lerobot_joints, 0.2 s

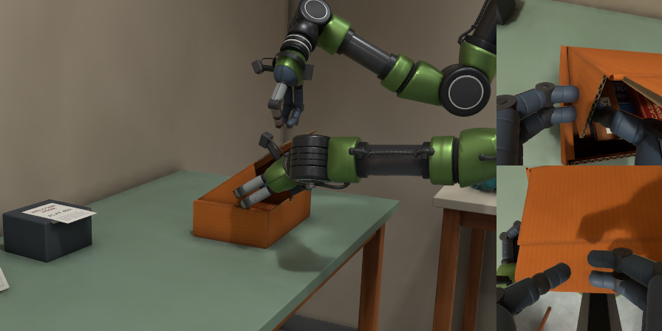R joints -20 14 105 44 -95 120, 512 35 219, 7 14 -99, 5 -99 -13, 16, tips 0 -17 130, 12 16 130, -12 16 131. L joints 5 -14 99 70 -59 33, 539 137 96, 82 -17 -54, -13 -99 11, 0, tips 0 8 129, 12 -9 130, -12 -9 130. Torso joints 711. Base. Camera -36 1316 455, 42 -88 -22, -90 -44 3
{"right_j1.pos": -20.2, "right_j2.pos": 14.1, "right_j3.pos": 104.8, "right_j4.pos": 43.8, "right_j5.pos": -94.8, "right_j6.pos": 119.6, "right_grip.pos": 13, "right_thumb_x.pos": 0.0, "right_thumb_y.pos": -16.8, "right_thumb_z.pos": 129.5, "right_index_x.pos": 11.5, "right_index_y.pos": 16.2, "right_index_z.pos": 130.5, "right_middle_x.pos": -11.5, "right_middle_y.pos": 16.2, "right_middle_z.pos": 130.8, "left_j1.pos": 4.7, "left_j2.pos": -14.0, "left_j3.pos": 98.6, "left_j4.pos": 69.8, "left_j5.pos": -59.0, "left_j6.pos": 33.3, "left_grip.pos": 0, "left_thumb_x.pos": 0.0, "left_thumb_y.pos": 7.6, "left_thumb_z.pos": 129.0, "left_index_x.pos": 11.5, "left_index_y.pos": -8.7, "left_index_z.pos": 130.4, "left_middle_x.pos": -11.5, "left_middle_y.pos": -8.9, "left_middle_z.pos": 130.3, "t1.pos": 710.6, "forward.pos": 0.0, "left.pos": 0.0, "turn_left.pos": 0.0}

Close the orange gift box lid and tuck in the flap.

{"right_j1.pos": -21.2, "right_j2.pos": 10.9, "right_j3.pos": 105.0, "right_j4.pos": 43.6, "right_j5.pos": -91.8, "right_j6.pos": 118.3, "right_grip.pos": 13, "right_thumb_x.pos": 0.0, "right_thumb_y.pos": -16.5, "right_thumb_z.pos": 129.4, "right_index_x.pos": 11.5, "right_index_y.pos": 15.6, "right_index_z.pos": 130.2, "right_middle_x.pos": -11.5, "right_middle_y.pos": 16.5, "right_middle_z.pos": 130.7, "left_j1.pos": 4.9, "left_j2.pos": -13.8, "left_j3.pos": 98.2, "left_j4.pos": 70.0, "left_j5.pos": -59.5, "left_j6.pos": 33.3, "left_grip.pos": 0, "left_thumb_x.pos": 0.0, "left_thumb_y.pos": -3.0, "left_thumb_z.pos": 121.4, "left_index_x.pos": 11.5, "left_index_y.pos": -0.9, "left_index_z.pos": 128.0, "left_middle_x.pos": -11.5, "left_middle_y.pos": 1.0, "left_middle_z.pos": 123.5, "t1.pos": 710.6, "forward.pos": 0.1, "left.pos": -0.1, "turn_left.pos": 0.0}
